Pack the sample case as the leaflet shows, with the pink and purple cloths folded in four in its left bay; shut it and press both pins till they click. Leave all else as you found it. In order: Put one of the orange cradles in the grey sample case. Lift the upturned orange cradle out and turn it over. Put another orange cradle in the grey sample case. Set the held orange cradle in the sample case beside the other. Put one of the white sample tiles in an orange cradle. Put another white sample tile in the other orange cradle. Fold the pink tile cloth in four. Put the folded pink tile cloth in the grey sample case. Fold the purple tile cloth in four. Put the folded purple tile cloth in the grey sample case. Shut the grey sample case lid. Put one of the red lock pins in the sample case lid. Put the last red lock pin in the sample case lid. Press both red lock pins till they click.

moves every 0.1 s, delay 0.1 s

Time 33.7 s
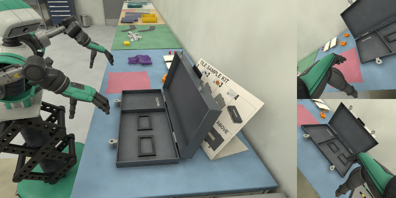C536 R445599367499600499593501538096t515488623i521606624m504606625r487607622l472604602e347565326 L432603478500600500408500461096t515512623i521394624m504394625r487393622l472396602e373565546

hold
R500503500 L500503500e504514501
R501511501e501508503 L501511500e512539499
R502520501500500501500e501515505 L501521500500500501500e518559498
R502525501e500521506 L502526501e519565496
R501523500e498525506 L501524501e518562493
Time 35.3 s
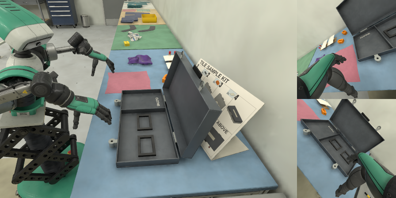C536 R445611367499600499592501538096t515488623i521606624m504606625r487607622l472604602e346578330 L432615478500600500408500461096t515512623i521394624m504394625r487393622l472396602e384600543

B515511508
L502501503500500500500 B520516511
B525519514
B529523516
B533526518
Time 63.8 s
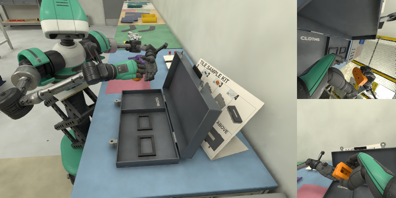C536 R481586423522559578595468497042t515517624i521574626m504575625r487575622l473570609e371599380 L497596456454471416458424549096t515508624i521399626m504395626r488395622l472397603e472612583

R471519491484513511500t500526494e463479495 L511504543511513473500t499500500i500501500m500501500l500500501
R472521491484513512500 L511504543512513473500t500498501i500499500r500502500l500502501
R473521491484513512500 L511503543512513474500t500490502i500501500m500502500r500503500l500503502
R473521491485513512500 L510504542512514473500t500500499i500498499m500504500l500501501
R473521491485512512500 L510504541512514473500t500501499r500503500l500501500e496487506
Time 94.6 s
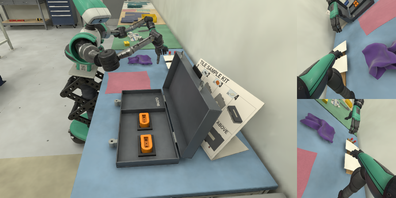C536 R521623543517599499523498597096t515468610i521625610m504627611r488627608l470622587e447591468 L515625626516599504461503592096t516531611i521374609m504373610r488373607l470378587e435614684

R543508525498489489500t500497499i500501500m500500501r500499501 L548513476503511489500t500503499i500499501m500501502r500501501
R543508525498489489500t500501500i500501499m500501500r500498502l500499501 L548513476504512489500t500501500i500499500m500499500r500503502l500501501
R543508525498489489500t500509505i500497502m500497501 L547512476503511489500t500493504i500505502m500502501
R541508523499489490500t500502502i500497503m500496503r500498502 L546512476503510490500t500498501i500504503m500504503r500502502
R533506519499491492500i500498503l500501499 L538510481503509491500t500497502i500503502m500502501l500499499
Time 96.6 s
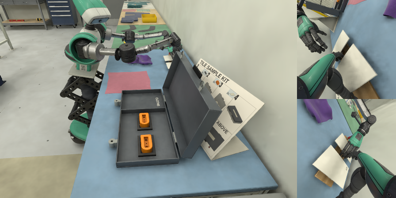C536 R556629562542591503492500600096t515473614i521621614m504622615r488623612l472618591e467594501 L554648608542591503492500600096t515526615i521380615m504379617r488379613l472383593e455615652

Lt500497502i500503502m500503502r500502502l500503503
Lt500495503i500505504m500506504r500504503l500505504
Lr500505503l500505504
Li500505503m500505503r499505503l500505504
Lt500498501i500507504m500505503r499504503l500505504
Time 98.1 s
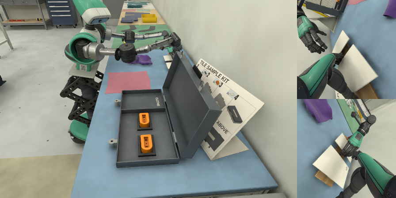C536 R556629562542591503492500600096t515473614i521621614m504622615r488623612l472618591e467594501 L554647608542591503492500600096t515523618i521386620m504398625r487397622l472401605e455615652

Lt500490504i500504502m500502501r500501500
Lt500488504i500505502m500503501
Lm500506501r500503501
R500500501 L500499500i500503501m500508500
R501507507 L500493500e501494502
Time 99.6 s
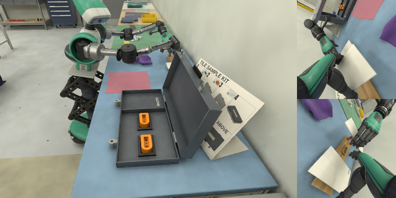C536 R557636569542591503492500600096t515473614i521621614m504622616r488623612l472618591e468597505 L539628612543590504492500600096t515516621i521390621m504396625r488395621l473401605e451612665

L447493511
L447493512
L447493512
L447493512
L449493512
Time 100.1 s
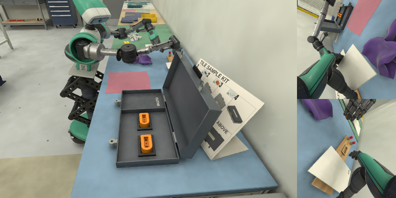C536 R557636568542591503492500600096t514472614i521621614m504622616r488623612l472618591e468597505 L514624617543590504492500600096t515516621i521390621m504396625r488395621l473401605e434616684

L459494510e471492522
L471495507e478492516
L484498503
Lt499496501i500504502r500505501
hold
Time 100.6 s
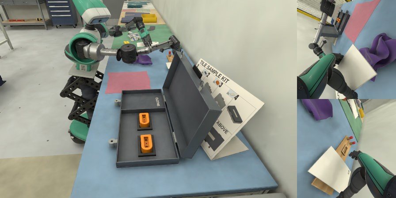C536 R556635568542591503492500600096t514472614i521621614m504622616r488623612l472618591e468597505 L496622621543590503492500600096t515516621i521390621m504396625r488395621l473401605e420613694

hold
hold
hold
R500499501
hold
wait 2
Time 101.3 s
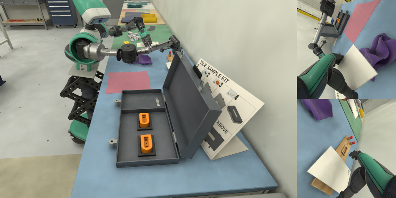C536 R557635569542591503492500600096t514472614i521621614m504622616r488623612l472618591e468597505 L496622621542590503492500600096t516516621i521390621m504397626r487395622l472401605e420613694

R499511500t501502501i500499501m500499500r500498501l500499501
R499522499t501506503i500497502m500497501
R499525499t501501501i500498501m500499501
R499519499i500500499
R499516500i500501499 Lt497495501i500503501r501505501l500498499
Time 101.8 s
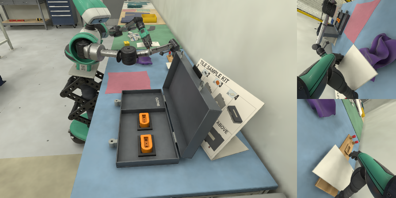C536 R556643569542591503492500600096t515476616i521619616m504620616r488621612l472617593e468601505 L496622621542590503492500600096t516516621i521390621m504397625r487395622l472401605e420613694

R499513500
R499508500
R500502500
R500500500
Rt500502501i500498501m500496502r500498502l500497503
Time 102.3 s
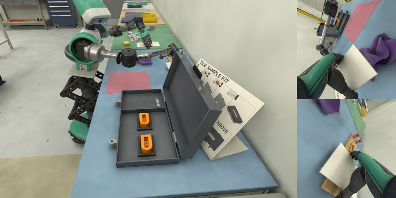C536 R556648568542591503492500600096t515474615i521620615m504621616r488621612l472617593e468603504 L496622621542590503492500600096t516516620i521390621m504397626r488395622l472399604e420613694

Rt500505503i500496503m500494504r500496503l500495504
Rr500496503l500495504
Ri500497503m500495503r500495503l500495504
Ri500496503m500495503r500495503l500495504
Rt500501501i500500499m500495503r500495503
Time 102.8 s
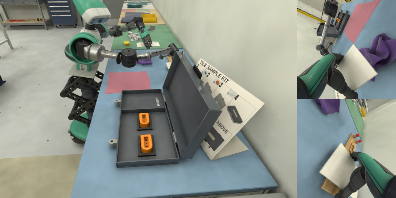C536 R556648569542591503492500600096t515479618i521617618m504614621r488615617l472610598e468604504 L496622621542590503492500600096t516516620i521390621m504397626r488395622l472399604e420613694

Rt500502501i500501499m500495503r500496503l500495504
Rt500503502m500495503r500496503l500494504
Rt500504502m500495502r500495503
Rt500505503m500499500r500494502
Rt500505503r500499500l500498501
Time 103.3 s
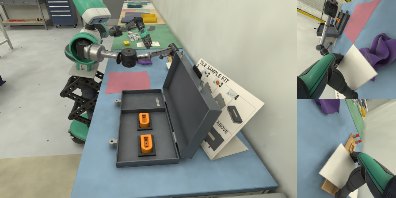C536 R556648569542591503492500600096t515482620i521617617m504608625r488610621l472602603e468604504 L496622621542590503492500600096t516516620i521390621m504397626r488395622l472399604e420613694

Rt500503501i500498501m500499501r500499500l500502499
Rt500507502i500496502m500496501l500503498
Rt500510502i500495502m500494501r500497501
Rt500510502i500495502m500494501r500496501 Lm502508501r500505501
Ri500496502m500493501r500496501l500502499
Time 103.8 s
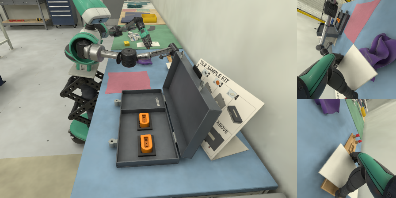C536 R556648569542591503492500600096t515487622i521614619m504607625r488609621l472602604e468603504 L496622621542590503492500600096t516516620i521390621m504397626r488395622l472399604e420613694

R500499500t499507502
R500493500
R500487500
R500483500t498507502e500489499
R499481500
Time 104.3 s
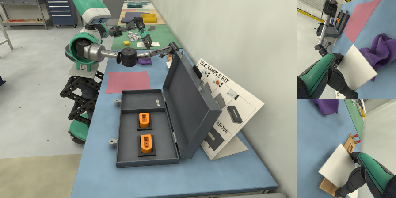C536 R556645569542591503492500600096t516487622i521613619m504607625r487609621l472604603e468603504 L496622621542590503492500600096t516516620i521390621m505397626r488395622l472399604e420613694

R498475499
R495468498 L499499500
R483469493
R468474488
R457482482e481492451
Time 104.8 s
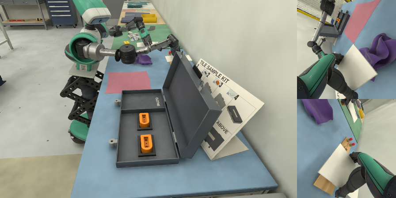C536 R552632567542591503492500600096t516486622i521613619m504607625r487609621l472604603e467596500 L496622622542590503492500600096t516516620i521390621m505397626r488395622l472399604e420613694

R451488481t497508502i500498501r501496501e475493450
R449492480e473496454 Li501503501m499508500
R450491481e471497459
R450493481e470498463
R450492481e468496466
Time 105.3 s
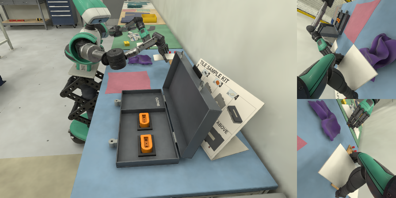C536 R527626557543590503492500600096t515486622i521614619m504607625r488609621l472604603e454593475 L496622621542590503492500600096t516516620i522390621m504397625r488395622l472399604e420613694

R451493480
R453493481
R461494485
R472495490
R485498495
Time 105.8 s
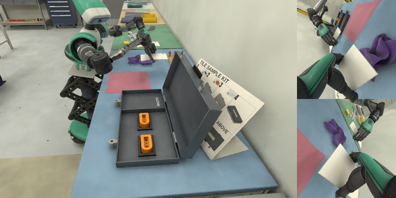C536 R504622548543590503492500600096t515486622i521614619m504607625r488608621l472604603e437593460 L496622621542590503492500600096t516516620i522390621m504397625r487395622l472399604e420613694

R495499498
hold
hold
hold
Rt499507501i500498500m501493501 B499497500
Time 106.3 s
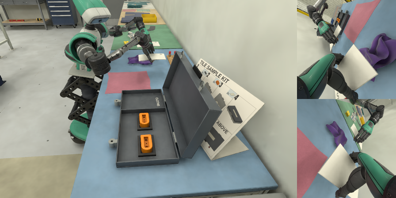C536 R502622547542591503492500600096t515486622i521614619m504607625r488608621l472604603e434593458 L496622621542590503492500600096t516516620i522390621m504397625r487395622l472399604e420613694

B498490500
B496483500
Rr500495502 B494476500
B492469500
Li499502501m501508501 B490463500
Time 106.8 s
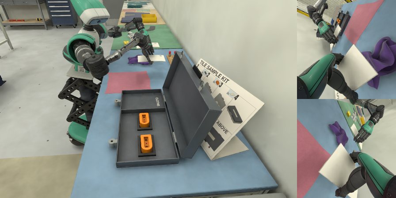C536 R500622539542591503492500600096t516488622i521613619m504607625r488609621l472604603e433593452 L494622613542590503492500600096t516516620i522390621m504397625r487395622l472399604e419613688

Rt497504501m500492501r500493502 B489458500
B488453500
B487449501
B486446501
B486444500
